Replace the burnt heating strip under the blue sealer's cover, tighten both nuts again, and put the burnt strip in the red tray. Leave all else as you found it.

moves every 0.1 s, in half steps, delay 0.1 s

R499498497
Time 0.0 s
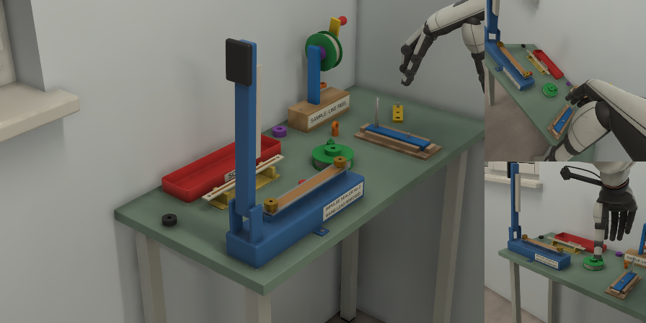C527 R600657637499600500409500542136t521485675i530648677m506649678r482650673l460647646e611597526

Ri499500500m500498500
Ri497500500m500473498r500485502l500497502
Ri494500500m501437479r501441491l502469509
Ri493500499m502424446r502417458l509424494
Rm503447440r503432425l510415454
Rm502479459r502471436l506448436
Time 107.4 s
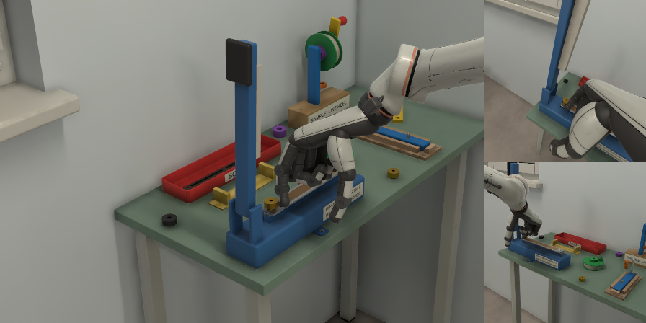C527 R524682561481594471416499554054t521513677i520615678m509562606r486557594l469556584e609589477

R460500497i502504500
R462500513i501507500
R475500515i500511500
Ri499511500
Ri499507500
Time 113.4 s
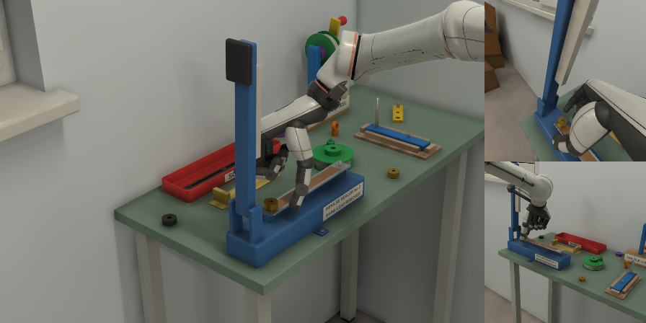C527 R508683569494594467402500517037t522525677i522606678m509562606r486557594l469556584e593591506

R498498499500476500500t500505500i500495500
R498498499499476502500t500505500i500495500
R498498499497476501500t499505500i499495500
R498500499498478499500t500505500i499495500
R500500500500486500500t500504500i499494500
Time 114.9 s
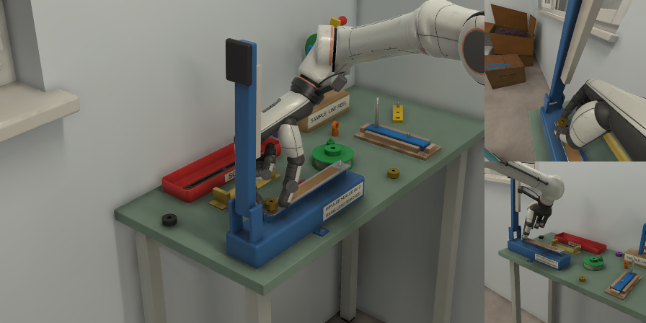C527 R507683569503594466400500491009t524543677i522586678m509562602r486557591l470556581e588594514

R506498501500528500500t498522493i504475491m500500496r500500496l501501497
R508496502502536501500m500500496r500501496l501501497
R508496502502538501500m500500496r500501496l500501497
R508498502502538501500m500500496r500501496l500501497
R506498501503540499500t502520494m500500496r500501496l500501497
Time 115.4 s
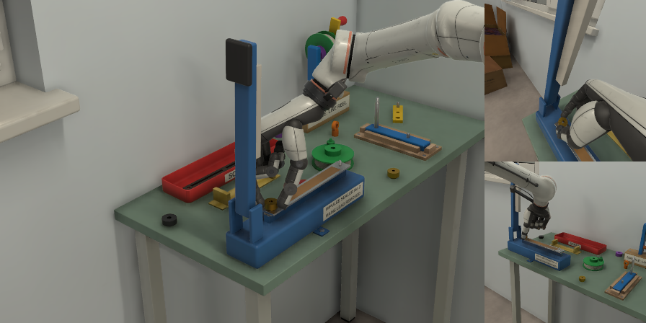C527 R508683569493593465402500519007t521545676i523585678m509562595r486558585l470558576e593591507

R506498501503540499500t503520494i503476491m500500496r499501496l500501497
R507498500503538499500
R507498500503538499500t504521494m500501497r499502498
R507498500502538501500
R507498500502538501500
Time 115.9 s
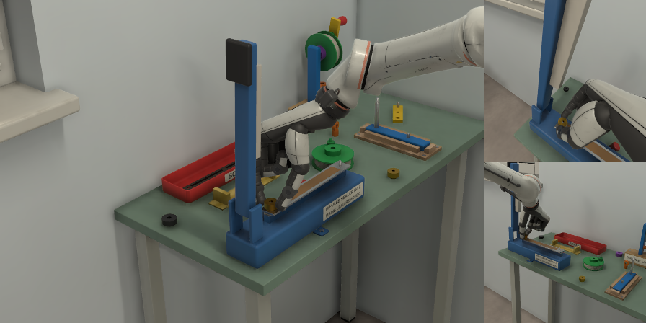C527 R508683569482594470415500553008t520545676i522585678m509563590r486560580l469559573e600589494

R507498500503540499500
R506498497503538499500
R506498497503538499500
R506498497501538498500t505520494m500501500r500501499
R506498497501536498500
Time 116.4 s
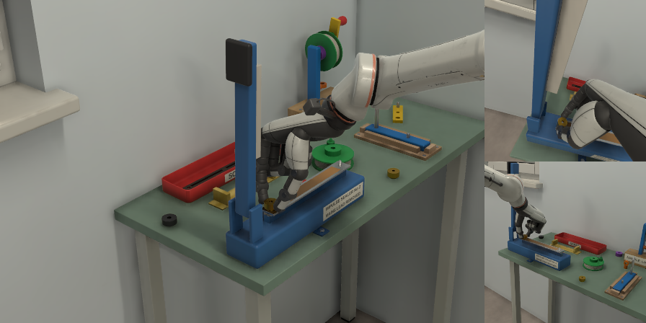C527 R508683569472594479439500579008t520545676i522585678m509563589r485560580l469559573e607589483

R505498499503522499500
hold
R503498499500502500500t506521494
hold
R504500500500502500500
R505500499500512500500
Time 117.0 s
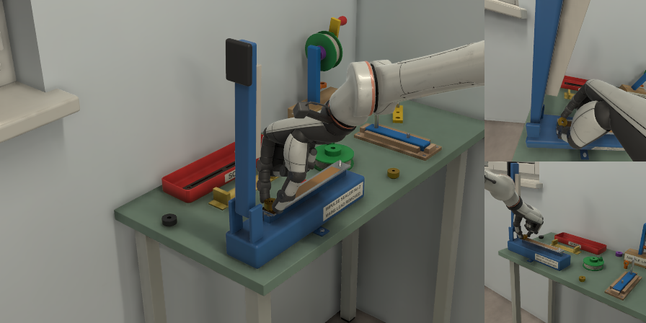C527 R508683569470594483450500587008t519545676i522585678m509564589r486561580l469559573e611589479

R504498498500524500500
R505498496501530498500t507521494
R505500496501530498500
R505500496500530500500
R503498495498532499500
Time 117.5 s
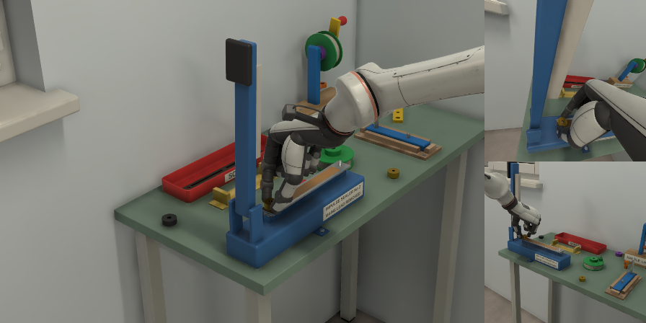C527 R509683569467594490470500595008t520545676i522585678m509564589r486561580l469559573e615590478

R504498498500524500500
R503498499501512498500
hold
R501498498500502500500t508521493
hold
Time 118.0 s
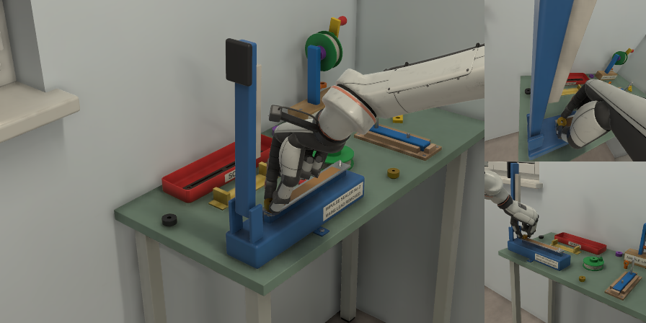C527 R509683569466594494484500599008t520545676i522585678m509564589r486561580l469559573e616590478

Rt508520494i504477492
Rt503509498i502489497
Rt499500500i500501500
R497496498t499499500
Rt500498500i500501500
Rt501498500i500501500
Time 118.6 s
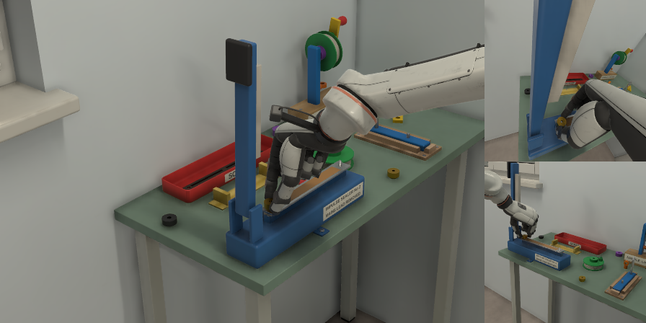C527 R509683569466594495484500599011t520544676i522588679m509564589r486561580l469559573e616590478

Rt500497500i499502500
Rt500492500i499510499m500501504r500497504l500500503
Rt501491500i500512499m500498509r500497509l501497507
Rt501494500i500508499m500495509r500497509l500498505
Ri500502500m500498508r500500503l501498507
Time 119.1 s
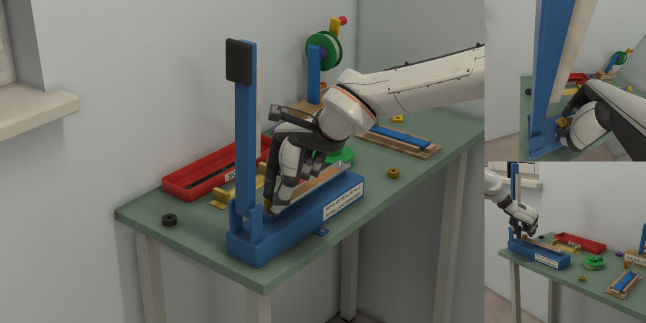C527 R509683569466594495484500599023t520536676i521597678m509564594r486558584l469558576e616590478

R503496502t501497500i500502500m499502505r500500503l501499506
R508482507t501496500i500503500m499502505r500500503l501498504
R516472516500498500500l500500502
R530476529502494497500r500500503l500500501
R541486538503488495500m500499502
